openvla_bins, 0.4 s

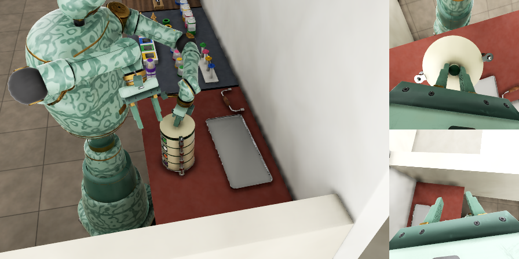R -136 -26 1121, 28 93 25, -86 36 -37, 54. L -72 -35 1573, -25 62 74, 30 -68 67, 25. Base. Camera 2134, 2 -70 -71

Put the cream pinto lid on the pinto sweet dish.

128 128 128 128 128 128 126 128 133 134 127 130 129 0 128 128 128
